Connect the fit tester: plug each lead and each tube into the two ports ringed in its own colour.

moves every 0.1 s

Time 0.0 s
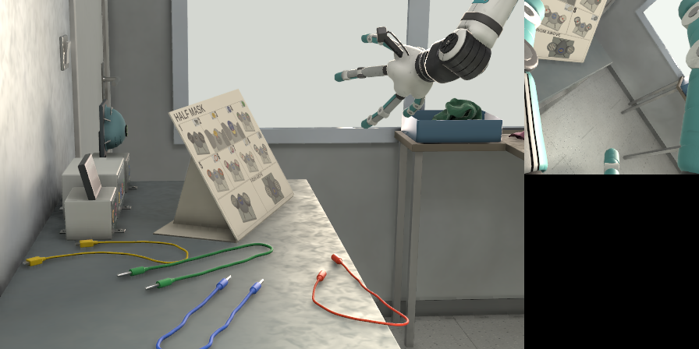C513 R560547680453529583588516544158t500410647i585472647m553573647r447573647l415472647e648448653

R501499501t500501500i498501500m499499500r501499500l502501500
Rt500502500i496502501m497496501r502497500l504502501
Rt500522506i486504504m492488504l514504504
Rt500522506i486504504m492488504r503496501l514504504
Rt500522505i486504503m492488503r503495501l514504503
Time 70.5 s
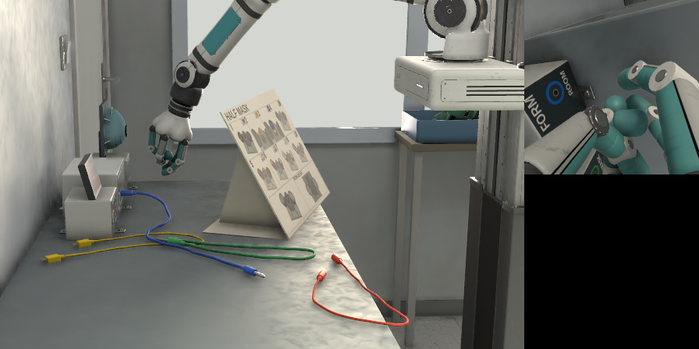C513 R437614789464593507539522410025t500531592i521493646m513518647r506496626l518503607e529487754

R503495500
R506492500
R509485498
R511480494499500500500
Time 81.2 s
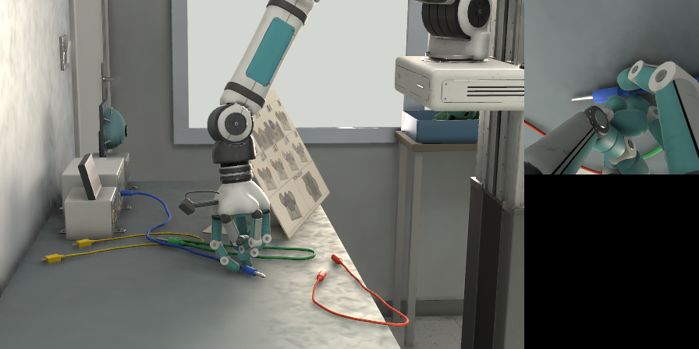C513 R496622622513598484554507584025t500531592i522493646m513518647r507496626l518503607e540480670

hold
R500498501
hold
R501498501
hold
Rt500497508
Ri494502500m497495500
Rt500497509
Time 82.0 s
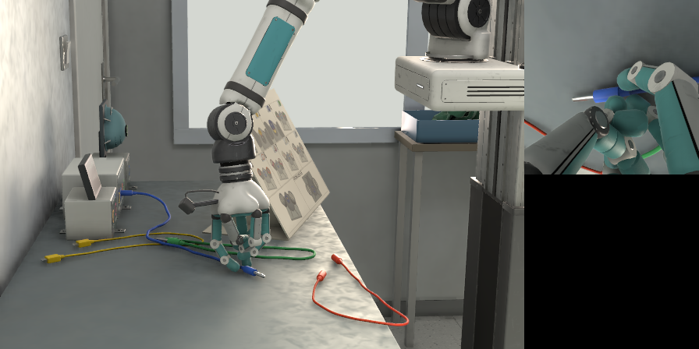C513 R496622622513598484554507584023t500531591i520494647m512516647r507496626l518503607e540480670

Rm497495500
Ri494502500m496494499
Ri493502499m495494498
Ri493502498m495493497
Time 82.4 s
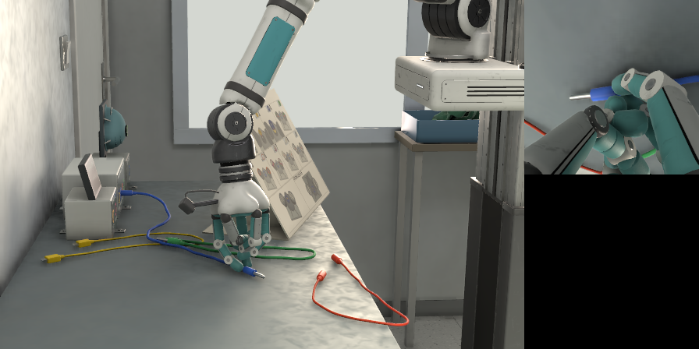C513 R496622622513598484554507584019t500531591i513495647m507511647r507496626l518503607e540480670

Ri492503497m495493497
Ri492505497m497492497
Rt500497508i494505497
Ri496505498m500494498
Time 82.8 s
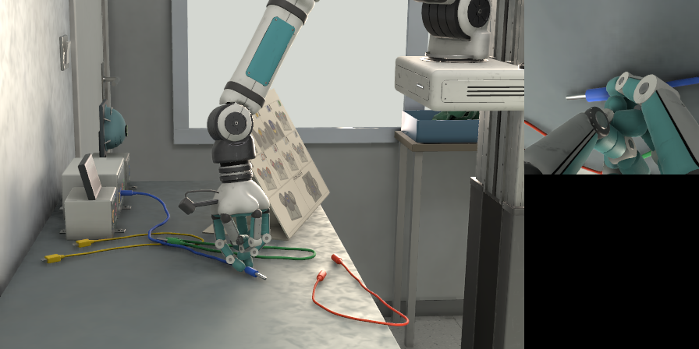C513 R496622622513598484554507584017t500531591i509494646m504509646r507496626l518503607e540480670

Rt500497509i497505498m501494498
hold
hold
Ri506498500m503505500
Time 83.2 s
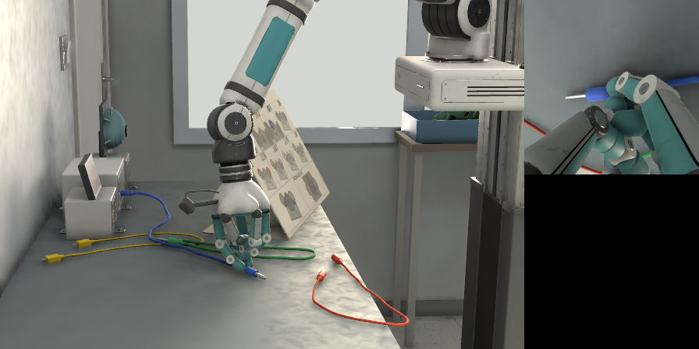C513 R496622622513598484554507584017t500531592i509494647m504509646r507496626l518503607e540480670

hold
Rm503505500
Ri506498500m503505500
Rt500496508i506499500m505504500
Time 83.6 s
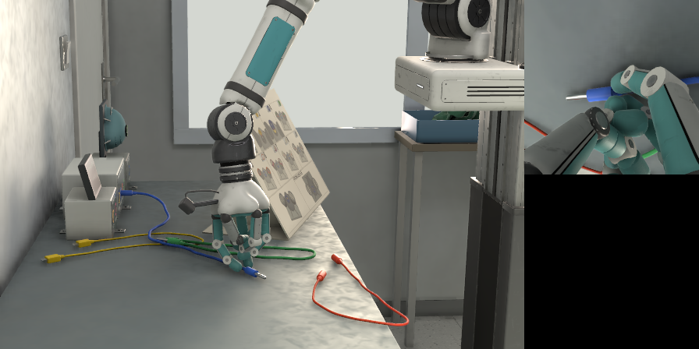C513 R496622622513598484554507584021t500531591i516492646m507514645r507496626l518503607e540480670

Ri506500500m506505501
hold
Rt500497509
Ri501501500
hold
Rt500497509
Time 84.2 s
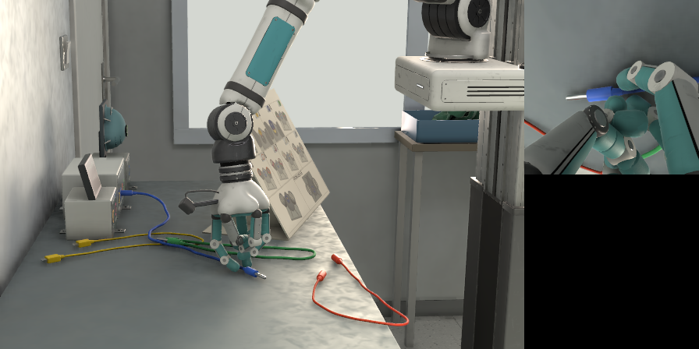C513 R496622622513598484554507584025t500531591i521493646m513518646r507496626l518503607e540480670

hold
Rt500497509
R500500500t500497508
R500501500
Rt500497509
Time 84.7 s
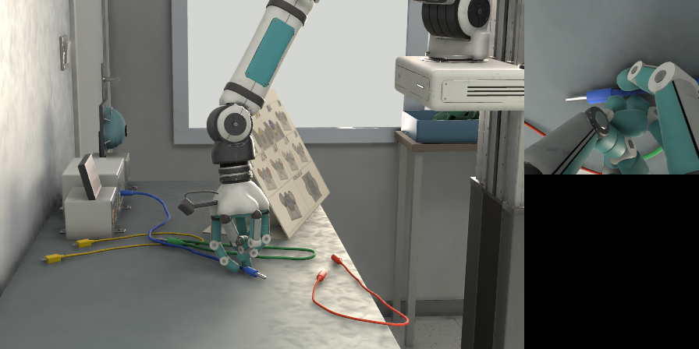C513 R496622622513598484554507584025t500531591i521493646m513518646r507496626l518503607e540481670

hold
Rm502499501
hold
Ri494502500m498494500
hold
Rm497495500
